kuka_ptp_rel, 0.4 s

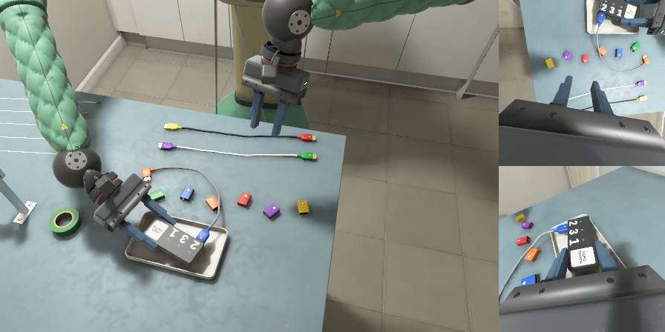R joints 97 26 -126 68 10 29 -97, 1034 -52 39, 32 82 -48, 93 -36 0, 49. L joints 98 42 -94 103 83 -74 -138, 849 134 188, 31 -12 -94, -35 -94 0, 36. Torso joints 631. Camera 1369 194 724, -61 -11 -79, -16 99 -1

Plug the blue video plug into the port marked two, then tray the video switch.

R: PTP_REL {A1 -1.98, A2 0.05, A3 1.32, A4 -1.03, A5 -0.46, A6 0.46, A7 -1.49}
R: GRIP(39.5)
